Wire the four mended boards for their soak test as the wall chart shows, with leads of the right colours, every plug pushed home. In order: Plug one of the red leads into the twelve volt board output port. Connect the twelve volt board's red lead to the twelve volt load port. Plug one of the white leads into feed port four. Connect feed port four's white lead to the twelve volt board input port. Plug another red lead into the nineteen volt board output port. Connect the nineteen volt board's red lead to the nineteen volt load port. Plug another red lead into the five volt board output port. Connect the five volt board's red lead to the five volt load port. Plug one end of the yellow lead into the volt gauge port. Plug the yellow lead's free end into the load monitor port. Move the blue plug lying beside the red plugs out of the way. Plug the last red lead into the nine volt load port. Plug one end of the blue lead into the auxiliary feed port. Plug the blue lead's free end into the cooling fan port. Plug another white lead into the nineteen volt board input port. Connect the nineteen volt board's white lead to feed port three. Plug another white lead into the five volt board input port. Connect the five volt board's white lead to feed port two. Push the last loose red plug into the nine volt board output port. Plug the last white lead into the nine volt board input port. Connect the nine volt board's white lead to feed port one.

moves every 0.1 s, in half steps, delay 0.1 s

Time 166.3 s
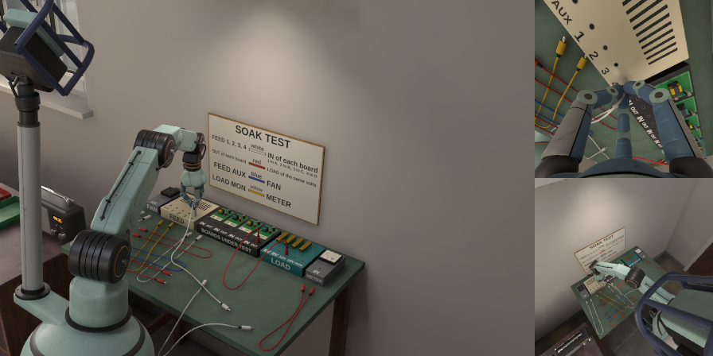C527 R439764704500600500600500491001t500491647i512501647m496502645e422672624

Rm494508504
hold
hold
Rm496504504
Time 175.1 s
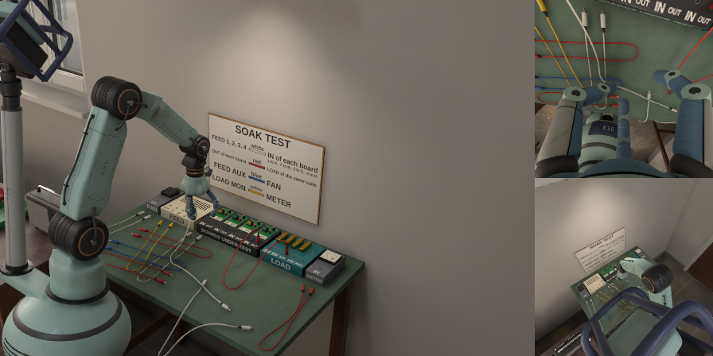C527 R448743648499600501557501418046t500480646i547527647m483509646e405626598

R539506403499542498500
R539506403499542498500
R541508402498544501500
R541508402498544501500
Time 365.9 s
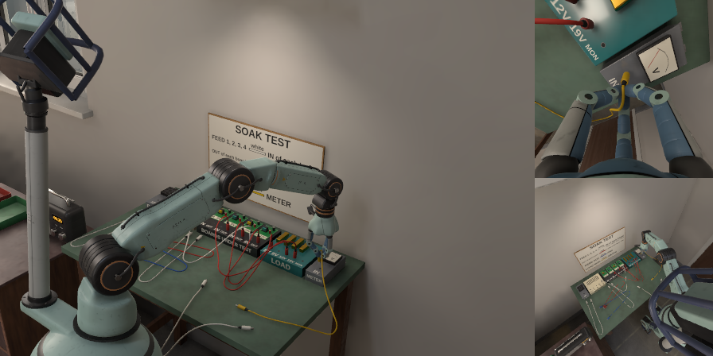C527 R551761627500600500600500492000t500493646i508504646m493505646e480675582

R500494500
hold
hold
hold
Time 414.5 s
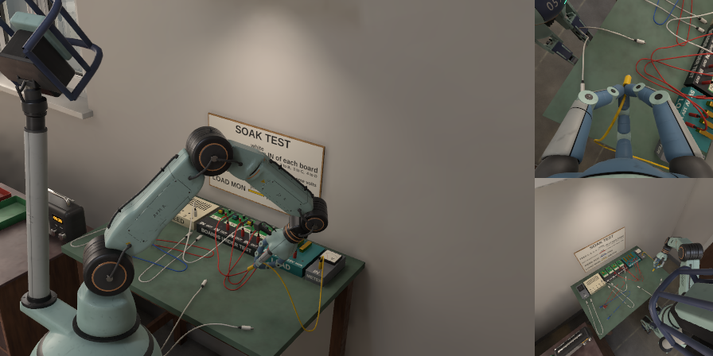C527 R502744589445581518552517584002t500492647i508504647m492505647e469643559

R559496592466538471500
R559498592472542471500
R560500589478546470500
R559502588483550470500
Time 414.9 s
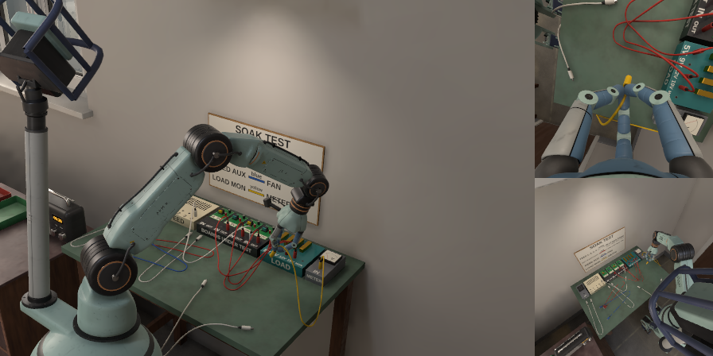C527 R516742608467594506576523560002t500492647i508504647m492505647e467646569

R560504589487554469500
R556512585492554471500
R549540575493558475500
R538566558492556482500
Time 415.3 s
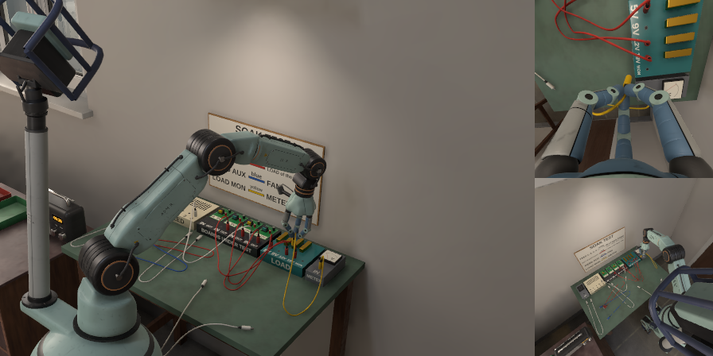C527 R530743627490599503597509524002t500492647i508504647m492505647e468654578

R522576532493540490500
R508572509496522495500
R500546500498510496500
R499514498
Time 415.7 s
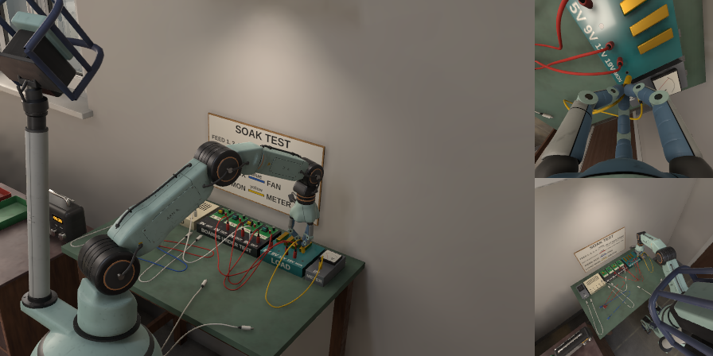C527 R536758635499600499600501493002t500492647i508504647m492505647e472665585

hold
hold
hold
hold
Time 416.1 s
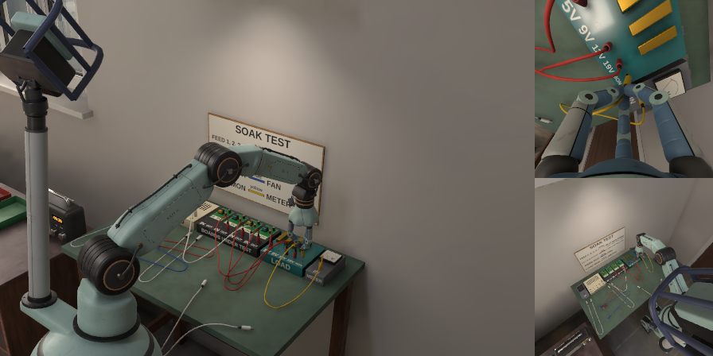C527 R535760635500600499600500492002t500492647i508504647m492505647e472665586

R499502498
R497506497
R494510496
hold
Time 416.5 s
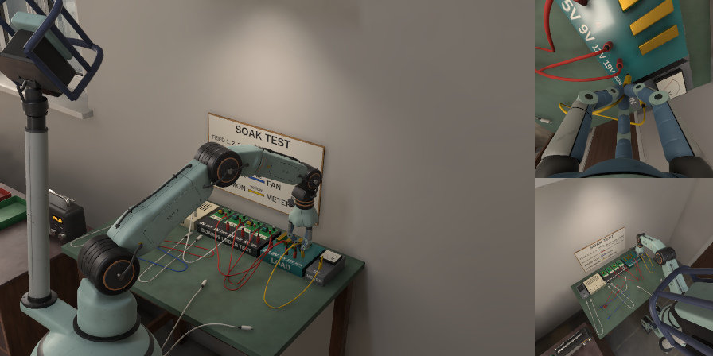C527 R535760635500600499600500492002t500492647i508504647m492505647e472665585

hold
hold
R501504497
R502510495
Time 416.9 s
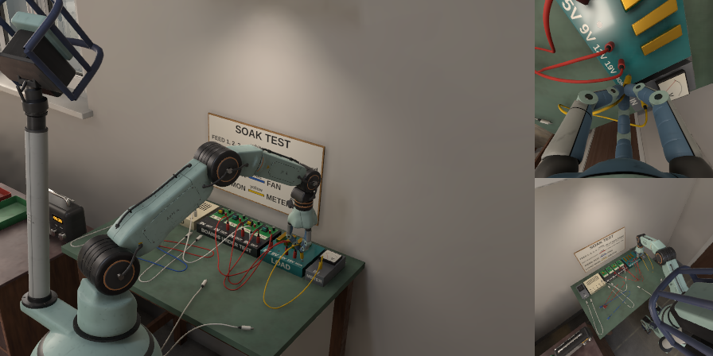C527 R535761635500600499600500492002t500492647i508504647m492505647e472665585

R503510497
R502508499
hold
R497504499
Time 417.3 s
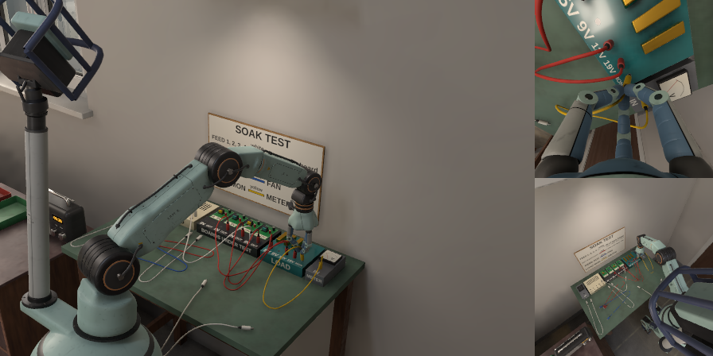C527 R535763634500600499600500492002t500492647i508504647m492505647e472666585

R496502495
R493502494
R497504497
R500506500
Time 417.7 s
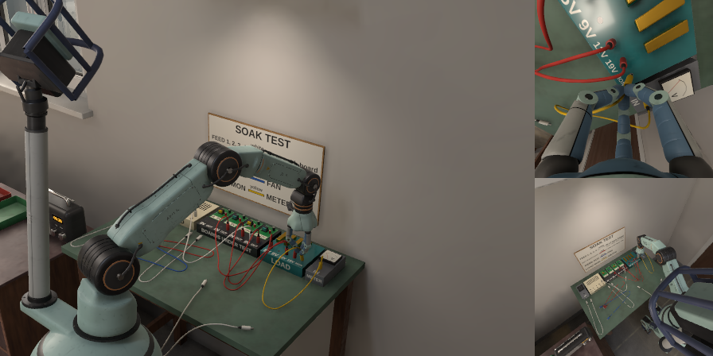C527 R534763633500600499600500492002t500492647i508504647m492505647e472664585

R501508502
R502508504
R502508504
Ri496498498
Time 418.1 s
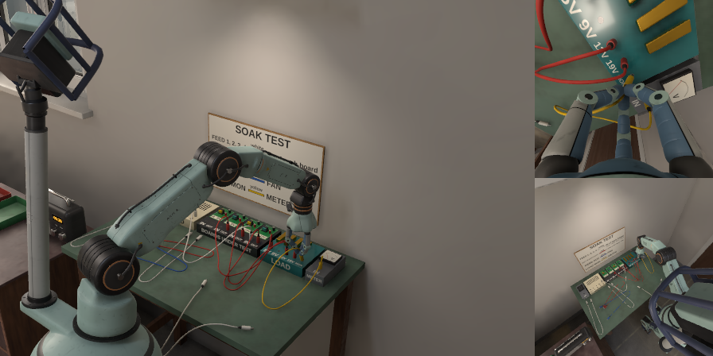C527 R534764633500600499600500492002t500492647i508504646m492505646e472665585

R505506507i494498497
R509506511i492497496
R513506514i495498498
R511506515i497499499
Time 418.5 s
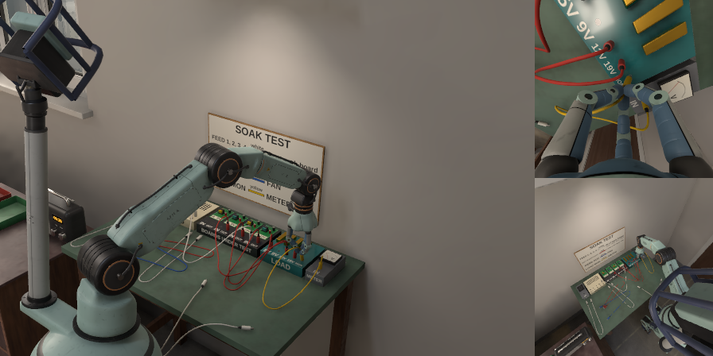C527 R535764634500600499600500492001t500492647i507503646m492504646e472666586

R506506508i498500499
R503506503
hold
hold
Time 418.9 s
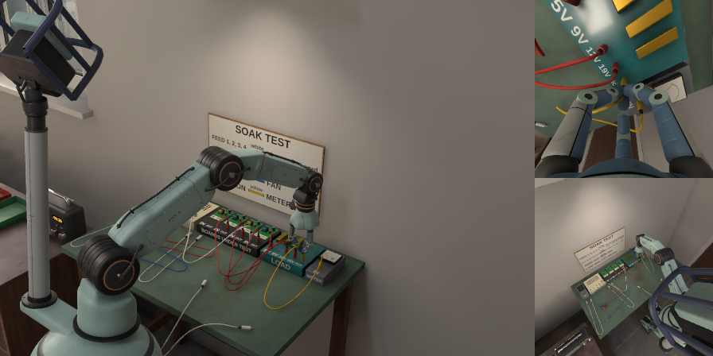C527 R537763636500600499600500492002t500491647i507503646m492504646e473669587

R500508500
R500512500
R500514500
R500516500
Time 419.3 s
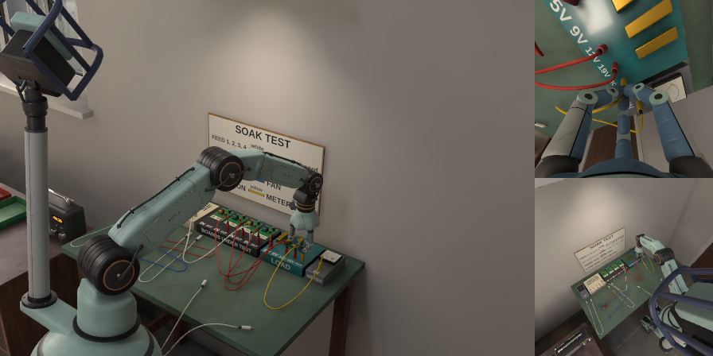C527 R537764636500600499600500492001t500492647i507504646m492504646e473669587

R500516500
R499516498t500504498i496499499
R499518498t500506497i494499499
Rt500507497i493499499m504498500
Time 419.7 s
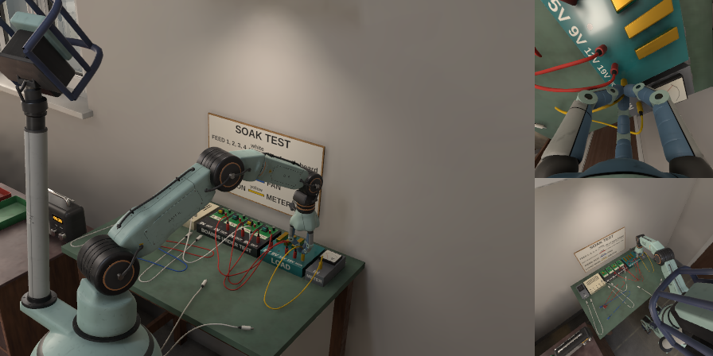C527 R537765636501600500600499492001t500492647i507504646m492504646e473669587

R500518500t500509495i491498498m507497499
R502514499t500507496i490498497m505498499
R499516498t500509495i489498496
R499518498t500511493i487499495m506499498
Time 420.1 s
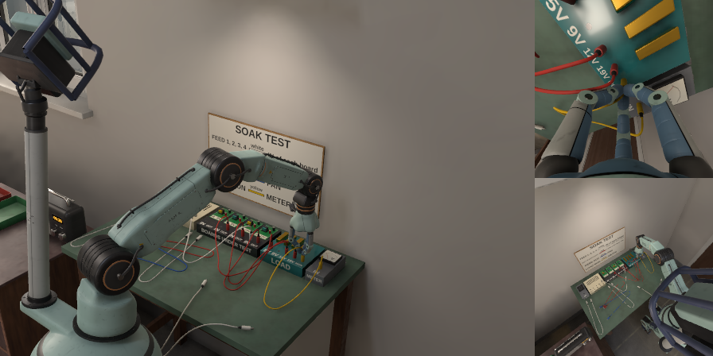C527 R537766636501600500600499492001t500491647i507503646m492503646e474670587

R500518500t500513492i486499494
R499520498t500514491i485500493m508498497
Rt500516491i484500493m510498497
Rt500517491i483500492m512498496
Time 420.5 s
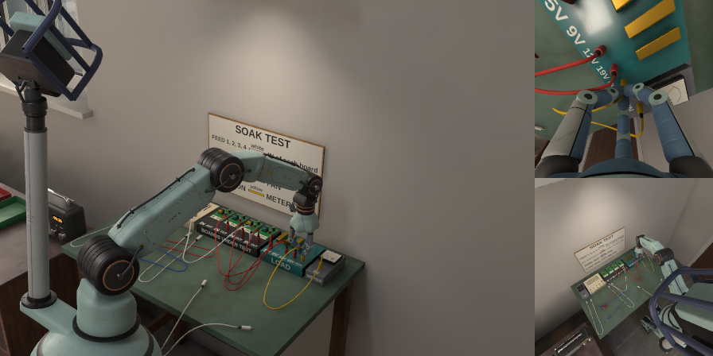C527 R537766636501600500600499492000t500492646i507503646m492504646e474670587

Rt500517491m511498497
Rt500518490
R502518499
hold
hold
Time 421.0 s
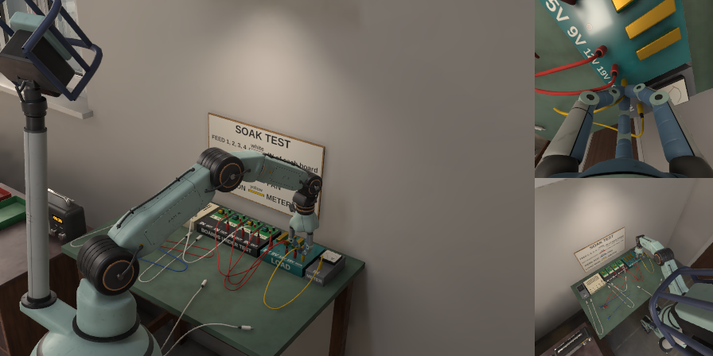C527 R537766636501600500600499492000t500494646i507505646m492506646e474670587

hold
R501506497
R501494497
R502496499t500500499i498497499m503497499
hold
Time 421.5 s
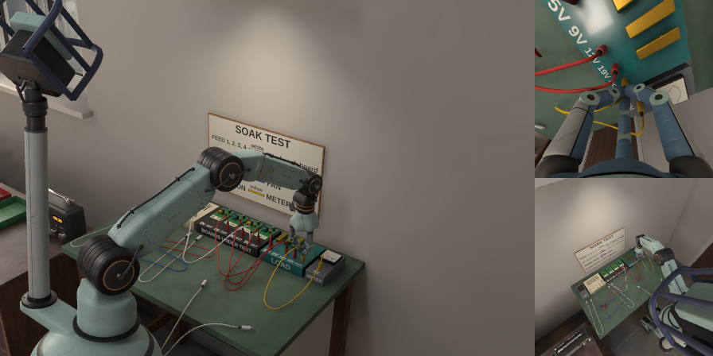C527 R536765636500600499600500492000t500494647i507505646m492506646e473669587

R502500499i498498499m503497499
hold
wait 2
Rt500491500i506505500m494504500
Rt500491499
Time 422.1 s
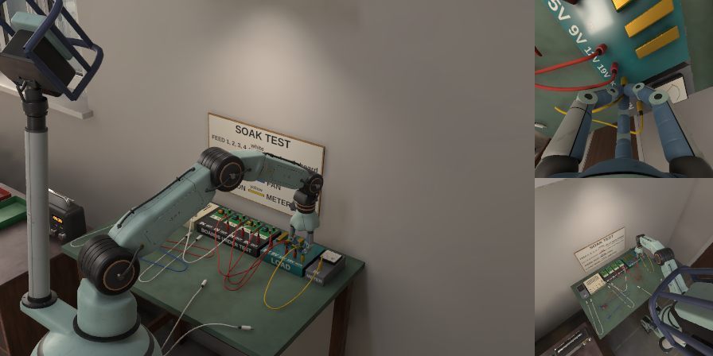C527 R537765636500600499600500492002t500491647i508504646m492504647e474669587

Rt500489500i506504500m493504500
Rt500494500i508505500m495503500
Ri509505501
Ri510506501
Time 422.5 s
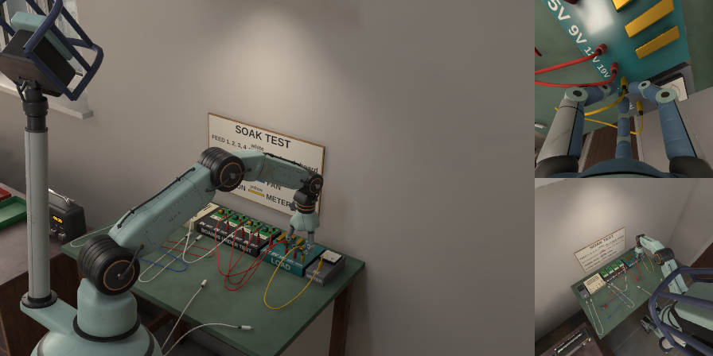C527 R537765636500600499600500492020t500480646i515509646m486508646e474669587

Ri511506501
Ri511506501
Ri511506501
Ri511506500
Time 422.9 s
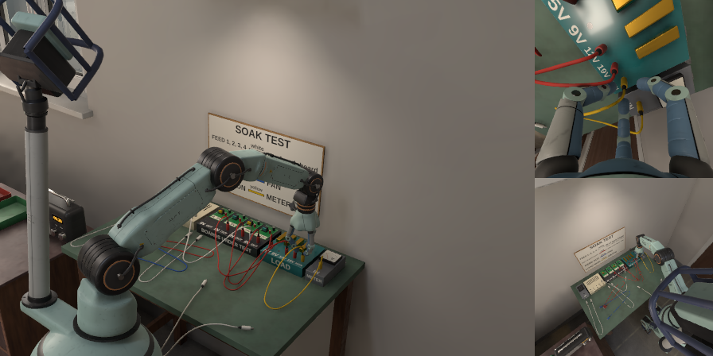C527 R537765636500600499600500492032t500479646i527516648m484509646e474669587

Ri511506499
Ri510506499
R501496502i510506499
R507478510
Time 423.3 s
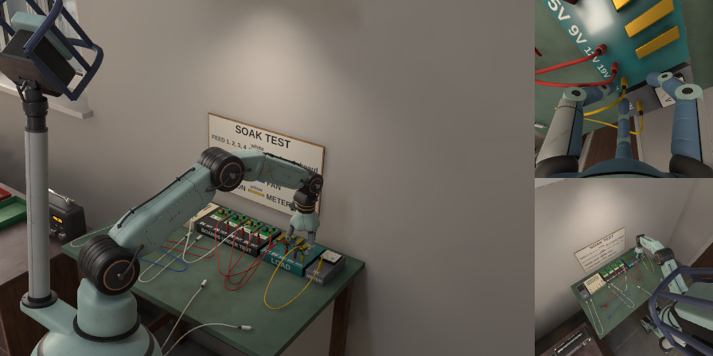C527 R537765636500600499600500492041t500479646i540523647m484509646e474669587

R512456519
R513436520
R512424517
R503422501501500502500
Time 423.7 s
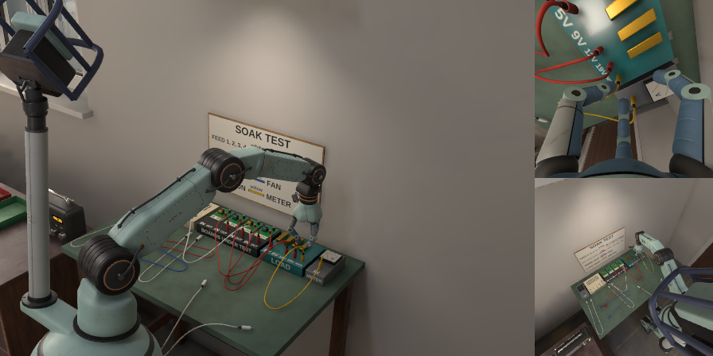C527 R539756639500600499600500492046t500479646i547527647m484509646e474670587

R492428486
R483442475
R480458474
R488476481500502500500
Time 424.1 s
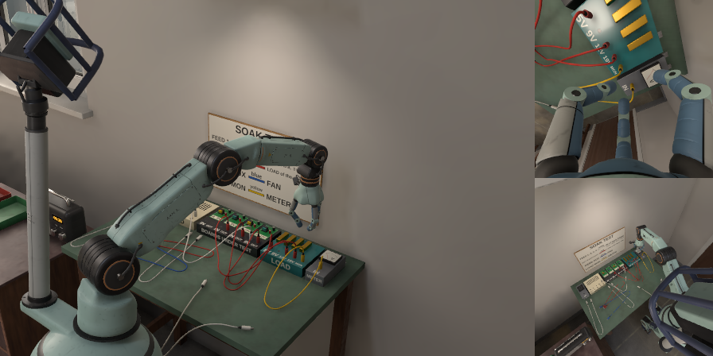C527 R538741637500600500600500492047t500479646i547527647m484509646e471663584

hold
R500502500500500500500
hold
hold
